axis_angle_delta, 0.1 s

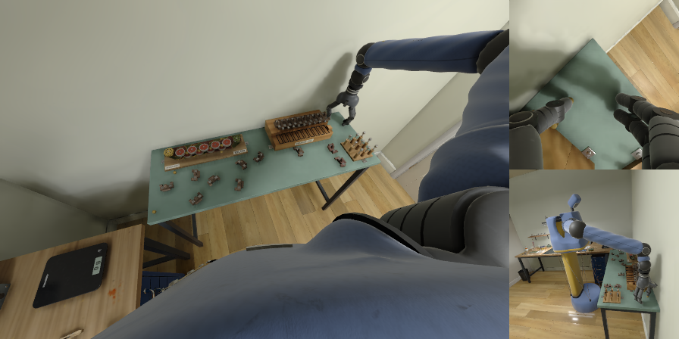R 772 -732 827, 1 0 -100, -72 -70 -1, 73, tips 0 -49 177, 15 46 178, -15 46 178. Base. Head -16 57. Camera 123 -28 1532, 52 -14 -84, -27 -96 0

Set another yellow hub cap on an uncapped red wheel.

position: -1.8 -1.3 -0.2; rotation: -0.39 0.92 0.01 0.7; gripper: 7.1; thumb: 0.0 0.2 -0.1; index: 0.0 0.0 0.0; middle: 0.0 0.0 -0.1
base: 0.0 0.0 0.0
